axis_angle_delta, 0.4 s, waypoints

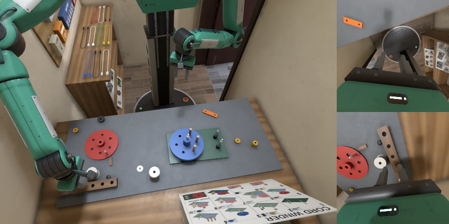R 630 -478 112, 0 1 -100, 97 -25 0, 30. L 245 27 182, 0 0 -100, -55 -83 0, 44. Base. Camera 878 -198 851, -54 14 -83, 24 97 0

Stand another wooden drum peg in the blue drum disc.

right position: 0.2 -2.9 -0.4; rotation: -0.30 0.58 0.76 0.1
left position: 0.0 0.0 0.0; rotation: 0.04 0.85 0.53 0.6
base: 0.0 0.0 0.0
